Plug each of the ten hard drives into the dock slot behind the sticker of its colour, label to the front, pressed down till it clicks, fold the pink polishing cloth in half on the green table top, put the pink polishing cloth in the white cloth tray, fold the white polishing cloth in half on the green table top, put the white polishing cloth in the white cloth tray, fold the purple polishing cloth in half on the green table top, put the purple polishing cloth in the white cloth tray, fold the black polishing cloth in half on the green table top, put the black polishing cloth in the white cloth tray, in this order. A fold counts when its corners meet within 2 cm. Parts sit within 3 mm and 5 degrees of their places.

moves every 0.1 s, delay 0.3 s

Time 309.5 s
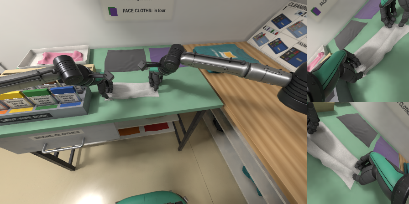C551 R508604357497600493468506595024t515527624i521565625m504566625r487566622l472568609e591545295 L457604345505600499486500401022t515472624i521435625m504436625r487434622l473432609e391541260 E490538

R500502500501500500500i500508500m500511501 Lt501505500i500497500m500493501r500497500l500497500
R501502500501500500500t501491500m500513501r500506500l500506500 L499501503t500504501m500494501
Rt500498500i500504500m500512501r500506500l500506500 Lt500504501i500498500m500493501r500497500l500497500
R500502501501500501500i500504500m500512500r500506500l500506500 L500501503t500504501
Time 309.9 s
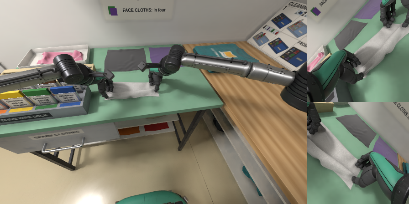C551 R508604357496600495468503595042t515517624i521574625m503574624r487572622l472574609e592543294 L457604345505600499486500401029t515476624i521432625m504432625r487432622l473429609e392541261 E490538

Rt500502500i500502500m501509501 Lm500495501l500499500
L499501502t499502500
Rm500504501 L499501501m500497501
R500501500m500503501 Lt500496499m500499500r500504500l500504500
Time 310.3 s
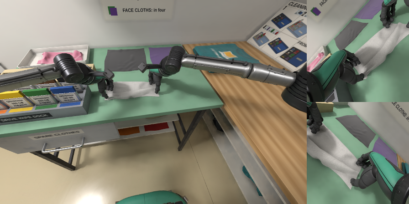C551 R508604357495600497468501595054t515513624i521579625m504584624r487579622l472582609e592544294 L457604346505600499486500401036t516480625i521429625m504427625r487428622l473426609e392541261 E490538

Rm500502502 Lt500491499i500503500m500502500
Rm500501502 Lt500488498i500504499m500503499
Rm500500502
Rm500500501 Lt500496499i500502500m500502500r500502500l500502500
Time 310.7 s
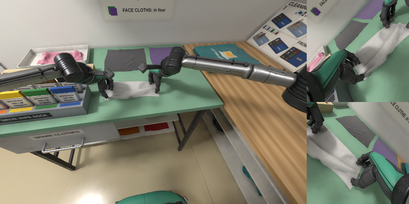C551 R508604357495600497468501595053t515514624i521579625m504584625r487580622l472582609e593544294 L457604346505600499486500401033t515476624i521430625m504426625r487431622l473429609e392541261 E490538

Rm500499501 Lt500501501i500500501
Rm500499501 Lt500503501r500502500l500502500
R500499499502499501500m500498501 L500499500r500502500l500502500
R500494498506498502500 L500497500m500502500r500502500l500502500
R500490501509498503500m500498500 L500492501t500502500
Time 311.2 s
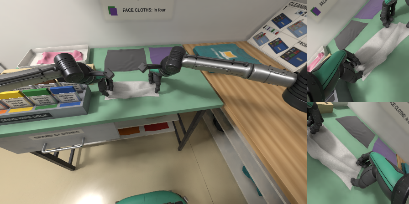C551 R508603357495600498468501595052t515514624i521579625m504583626r487580622l472582609e593544294 L457604346505600499486500401024t515470623i521433625m504429625r487434622l473432609e392541261 E490538

R498489506508499503500m500498499 L500487504
R498494509505500502500 L499484508t500506501i500496500m500499501r500493500l500493500
R498501509 L498484513
R499506506501500501500 L498485516
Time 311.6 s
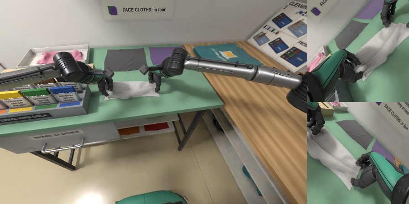C551 R508600358492599508466490594051t515514624i521579625m504580626r487580622l472582609e595544292 L457601347505600499486500401025t515472624i521433625m504430625r487436622l473434609e392540261 E490538

R500508503 L498488515
R500507500 L498491511501500500500
R500504499 L499494507e504495504
R500504498 L499497504
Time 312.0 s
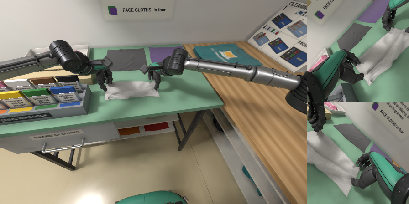C551 R507602361491599510466488593051t515514624i521579625m504579626r487580622l472582609e595545292 L456596352505600499486499401033t515477625i521429625m504429626r487429622l473427609e394538264 E490538

R501504498t500500501 L500499502
R502504496t500500501
R502504494
R503504493
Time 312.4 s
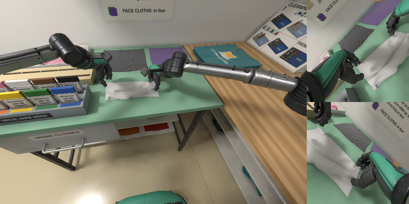C551 R507603361490599510466487593050t515515624i521579625m504579626r487580622l472582609e594546293 L456594355505600500486500401033t515477625i521429625m504429626r487429622l473427609e395538265 E490538

R503504492t500495501
R503503491t500493501
R503503490
R504503491t500492500
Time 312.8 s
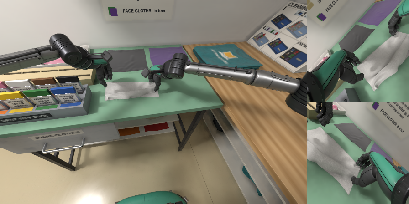C551 R508603359490599510466487593045t515519624i521579625m504579626r487580622l472582609e596546291 L456594355505600500486500401033t515477625i521429625m504429626r487429622l473427609e395538265 E490538

R504503491
R503503491t499492500
R503503492t499492500
R503503494t499492500
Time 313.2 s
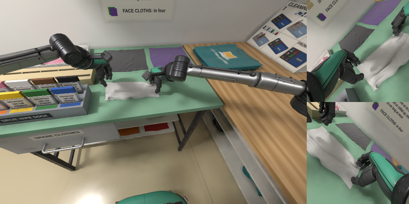C551 R509603355490599510466487593048t515517625i521579625m504579626r487580622l472582609e598546290 L456594355505600500486500401033t515477625i521429625m504429626r487429622l473427609e395538265 E490538

hold
hold
Rt499493500
Rm500501500r500501500
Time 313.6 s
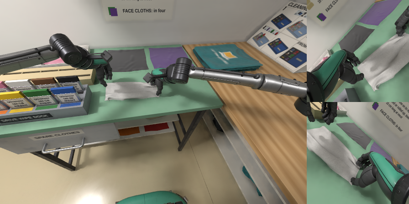C551 R510603353490599510466487593050t515514624i521579625m504579626r487580622l472582609e599546289 L456594355505600500486500401033t515477625i521429625m504429626r487429622l473427609e395538265 E490538

R500503500499501499500t499489499i500504500m500504499r500504500l501504500
R500504502497502498500t499491500i500501500m500501500r500501500l501502500
R499503504496502498500t499486499i500505500m500505500r500505500l500505500
R499503504496501499500t499490500i500502500m500502500r500502500l500503500
R499503503497500499500t500486499i500507500m500507500r500507500l500505499
R499503503498500499500t500492499i500503500m500503500r500503500l500502499
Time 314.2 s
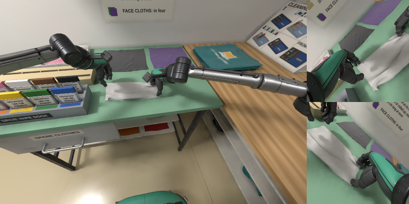C551 R509603354492599507468490594057t515510624i521582625m504582625r487582622l473585610e598546290 L456594355505600500486500401033t515477625i521429625m504429626r487429622l473427609e395538265 E490538

R499502503t500489499i500508500m500507500r500508500l500506498
R499502504499500500500t500494499i500503500m500503500r500503500l500503499
R499501504499500500500t500491499i500507500m500507500r500507500l500506498
R499501504t500495499i500503500m500503500r500503500l500502499
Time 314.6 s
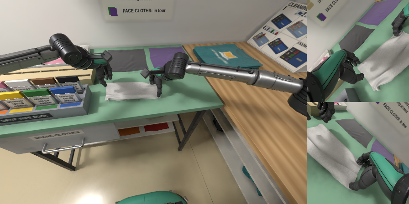C551 R509604356493600503468495595074t515498624i521587625m504588625r487588622l472590609e596546292 L456594355505600500486500401033t515477625i521429625m504429626r487429622l473427609e395538265 E490538

R499501504499500499500t500493499i500507500m500507500r500507500l500506497
R499501504t500497500m500503500r500503500l500502499e496496503
R498500504t500497499i500506500m500507500r500507500l500505498 L500500500
R498499504m500507500r500506500l500504498
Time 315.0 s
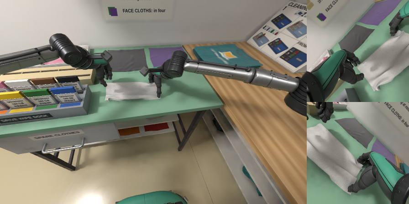C551 R508604357494600501468497595092t515488623i521596626m504595626r487596622l472596606e594546293 L456594355505600500486500401033t515477625i521429625m504429626r487429622l473427609e395538265 E490538

R499500503t499500500i500503500l500504498
Rt500503501
Rt500504502
Rt500505502
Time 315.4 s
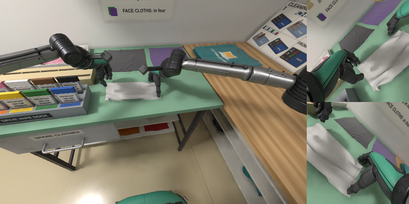C551 R508604359494600501468497595096t515485622i521603625m504603626r487604622l472602604e593545293 L456594355505600500486500401033t515477625i521429625m504429626r487429622l473427609e395538265 E490538

Rt500505502 Li500501500
R500496500t500505502 L502499506503500500500t500505500i500495500m500495500r500495500l500495500
R500491500t500503501 L505498516509500499500t500510500i500490500m500490500r500490500l500490500
R500486501t500505501i500497500m500495500r500495500l500496502 L505501520510500499500l500492500
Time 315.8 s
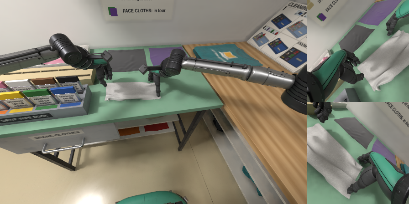C551 R508604359494600501468497595096t515487623i521601626m504604626r487604622l472603603e593545294 L456594355505600500486500401033t515477625i521429625m504429626r487429622l473427609e395538265 E490538

R500483503t500508501i500491500m500489500r500489500l500491504 L502505516
R496485509502498501500t499512500m500489500r500489500l500492504 L499507511i500499500
R490491517506495502500t499510500i500495499m500489500r500489500l500495502 L499506508
R490496516507495502500t500509500i500493499m500488500r500489500l501493503 L499504505
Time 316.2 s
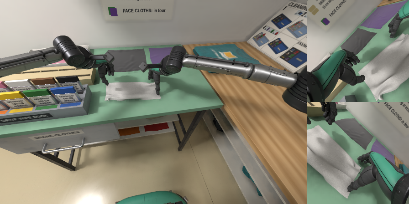C551 R508600359494600501468497595091t516493625i521598627m504601626r487600622l472600604e593543294 L458595361507599509486510402051t515486625i521420625m504420626r487420622l473418609e397540266 E490538

Rt500510500i500491500m500489500r500490500l500490502
Ri500491500m500495500r500496500
R500500499500500501500t500502500i500496500m500497500r500497500
R500500500t500502500i500497500l500498500
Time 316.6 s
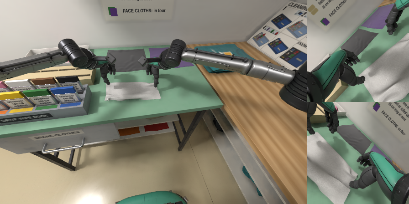C551 R505597365492599507463490592065t515506625i521587626m504585626r487585622l472591609e591543295 L457597364507599509486510402052t515487625i521420625m504419626r487419622l473417609e399541268 E490538

Rt500504499m500497499
Rt500500499m500499500
Rt500502500i500498500
Rt500499500i500500499m500501500
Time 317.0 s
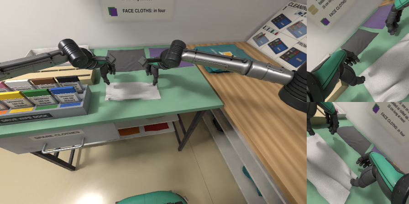C551 R505597365491599507463490592054t515512625i521581626m504581626r487581622l472583609e591544295 L457597364507599510486510402052t515487625i521420625m504419626r487419622l473417609e399541268 E490538

R500503499 L500503500
R500510500i500501500 L500510500
R500514500 L500514500
R500514500 L501514500
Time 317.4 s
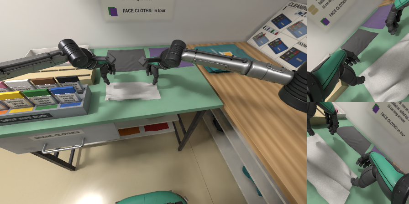C551 R505598365491599507463490592052t515513624i521580625m504580625r487581622l472583610e591544295 L457598364507599510486511402052t515487625i521420625m504419626r487419622l473417609e399541268 E490538

R500510500 L500511499
R500507500 L500507499
R500504500 L500504500
R500503499
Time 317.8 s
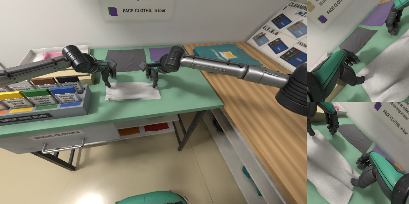C551 R505603365491599507463490592052t515513624i521580626m504580625r487581622l472583610e591546294 L457603364507599510486510402052t515487625i521420625m504419626r487419622l473417609e399543268 E490538

R499503501e499498501 L499502500
R498502503 L497502502
R496502505 L495502503
R495502506 L493502504
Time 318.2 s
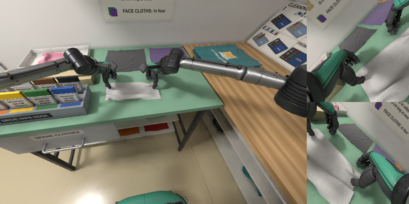C551 R504604366491599507463490592053t515512624i521580626m504580625r487581622l472583610e590546295 L457603365507599510486510402052t515487624i521420625m504419626r487419622l473417609e399544268 E490538

R495502506t501503501 L493502504t498499500e499497500
R495502506t501504501 L493502504
R496503505t501505500 L495502503
Rt502506500 L496502502t497498499
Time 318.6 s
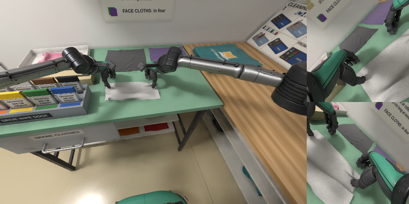C551 R503603368491599507463490592055t514510624i521580626m504580625r487581622l472583610e588546296 L455603366507599509486510402053t517488625i521420625m504419626r487419622l473417609e399543268 E490538

R499500501t502507500 L498499501t496498499
R500497500 L498495501
R500491500t501505500 L499490501t497500500
R500485500t500500499 L500485500t500501500
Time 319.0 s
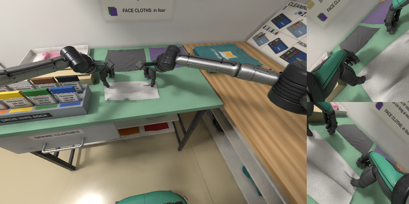C551 R502603369491599507463490592053t515512625i521580626m504580625r487581622l472583610e587546297 L454603366507599509486510401052t516486624i521420625m504419626r487419622l473417609e399543268 E490538

R500484500t499497500 L501484499t501501501
R500487500 L500486499
R500492500 L500492500t501500500
R500496500 L500496500t501500500
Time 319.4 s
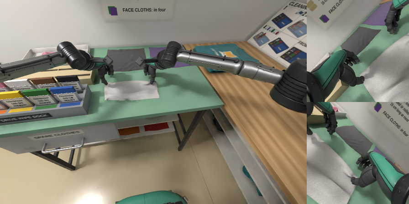C551 R502598369491599508463490592051t515515624i521580626m504580625r487581622l472583610e587544296 L454597366507599510486511402052t514487624i521420625m504419626r487419622l473417609e399541268 E490538

L500499500
hold
Rt500501500i500499500r500499500l500501500 Lm500501500r500501500
R502501496497500499500r500496500l500496500 L504501495497501500500t500499500r500504500l500504500
